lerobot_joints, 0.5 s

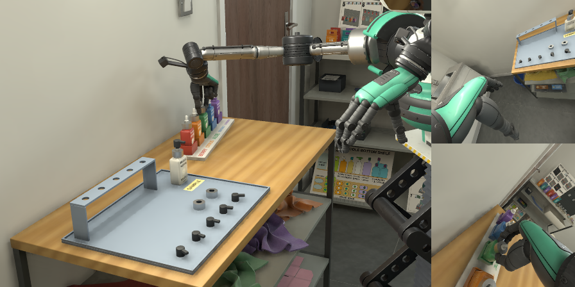R joints 86 45 -72 56 45 -113 117, 573 -482 105, 0 0 -100, -42 -91 0, 22, tips 15 27 124, 24 64 126, 6 64 125, -10 42 56, -22 42 51. L joints 1 70 47 133 80 -101 28, 371 364 274, 0 0 -100, -100 0 0, 96, tips 15 12 123, 21 -106 124, 4 -106 125, -13 -107 122, -28 -104 102. Torso joints 229. Base. Camera 796 1288 636, -14 -93 -34, -99 16 -3
{"right_j1.pos": 86.3, "right_j2.pos": 45.0, "right_j3.pos": -72.1, "right_j4.pos": 56.4, "right_j5.pos": 45.1, "right_j6.pos": -112.6, "right_j7.pos": 117.1, "right_grip.pos": 23, "right_thumb_x.pos": 14.7, "right_thumb_y.pos": 26.6, "right_thumb_z.pos": 123.9, "right_index_x.pos": 24.1, "right_index_y.pos": 64.0, "right_index_z.pos": 125.8, "right_middle_x.pos": 6.3, "right_middle_y.pos": 63.8, "right_middle_z.pos": 125.3, "right_ring_x.pos": -10.0, "right_ring_y.pos": 42.2, "right_ring_z.pos": 56.1, "right_little_x.pos": -21.7, "right_little_y.pos": 41.6, "right_little_z.pos": 51.2, "left_j1.pos": 1.4, "left_j2.pos": 69.6, "left_j3.pos": 47.1, "left_j4.pos": 133.2, "left_j5.pos": 80.3, "left_j6.pos": -101.0, "left_j7.pos": 27.6, "left_grip.pos": 100, "left_thumb_x.pos": 15.0, "left_thumb_y.pos": 12.0, "left_thumb_z.pos": 123.1, "left_index_x.pos": 21.1, "left_index_y.pos": -105.7, "left_index_z.pos": 124.2, "left_middle_x.pos": 4.0, "left_middle_y.pos": -106.2, "left_middle_z.pos": 125.3, "left_ring_x.pos": -12.6, "left_ring_y.pos": -106.9, "left_ring_z.pos": 121.5, "left_little_x.pos": -28.1, "left_little_y.pos": -104.4, "left_little_z.pos": 102.2, "t1.pos": 229.3, "forward.pos": 0.0, "left.pos": 0.0, "turn_left.pos": 0.0}

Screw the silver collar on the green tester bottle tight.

{"right_j1.pos": 86.3, "right_j2.pos": 44.8, "right_j3.pos": -72.1, "right_j4.pos": 56.2, "right_j5.pos": 45.1, "right_j6.pos": -113.0, "right_j7.pos": 117.4, "right_grip.pos": 7, "right_thumb_x.pos": 16.8, "right_thumb_y.pos": 34.6, "right_thumb_z.pos": 122.4, "right_index_x.pos": 23.1, "right_index_y.pos": 59.0, "right_index_z.pos": 124.3, "right_middle_x.pos": 6.3, "right_middle_y.pos": 60.2, "right_middle_z.pos": 123.8, "right_ring_x.pos": -10.1, "right_ring_y.pos": 42.4, "right_ring_z.pos": 55.8, "right_little_x.pos": -21.1, "right_little_y.pos": 40.8, "right_little_z.pos": 51.8, "left_j1.pos": 1.4, "left_j2.pos": 69.6, "left_j3.pos": 47.2, "left_j4.pos": 133.2, "left_j5.pos": 80.3, "left_j6.pos": -101.1, "left_j7.pos": 27.6, "left_grip.pos": 100, "left_thumb_x.pos": 15.0, "left_thumb_y.pos": 12.0, "left_thumb_z.pos": 123.1, "left_index_x.pos": 21.1, "left_index_y.pos": -105.7, "left_index_z.pos": 124.2, "left_middle_x.pos": 3.9, "left_middle_y.pos": -106.2, "left_middle_z.pos": 125.3, "left_ring_x.pos": -12.6, "left_ring_y.pos": -106.9, "left_ring_z.pos": 121.5, "left_little_x.pos": -28.2, "left_little_y.pos": -104.4, "left_little_z.pos": 102.2, "t1.pos": 229.3, "forward.pos": -0.1, "left.pos": -0.1, "turn_left.pos": 0.0}
